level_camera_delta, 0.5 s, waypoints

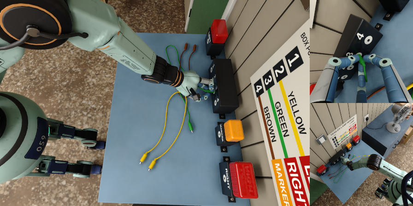R 212 585 300, 85 52 -3, -52 85 1, 10, tips 0 -15 145, 11 7 145, -10 7 145. Base. Camera 628, 0 92 39, 100 0 0

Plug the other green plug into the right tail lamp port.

R472475496499510498516t500494502i507504501m491505501 B500500500
